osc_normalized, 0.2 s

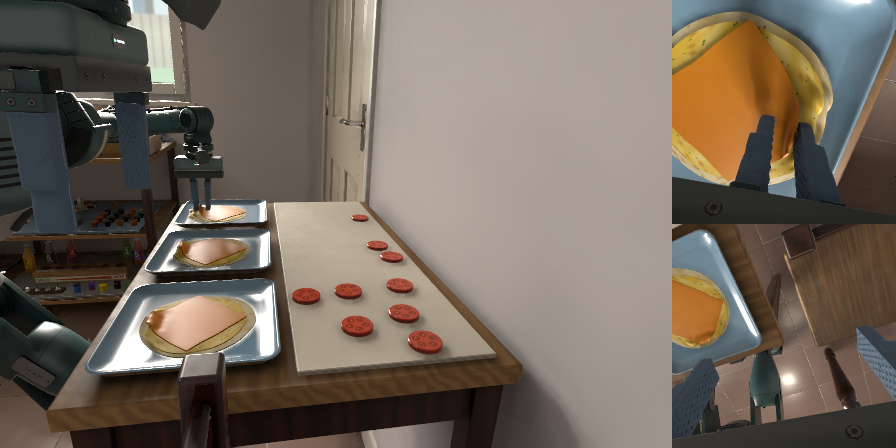R 384 -290 232, -1 0 -100, 0 -100 0, 110. L 263 388 31, -1 0 -100, -99 -14 1, 17. Base. Camera 546 -599 310, 5 95 -31, 100 -4 3

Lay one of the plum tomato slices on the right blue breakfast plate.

[0.000, 0.000, 0.000, 0.000, 0.000, 0.000, -1.00, 0.000, 0.000, 0.113, 0.000, 0.000, 0.000, 0.69, 0.000, 0.000, 0.000]
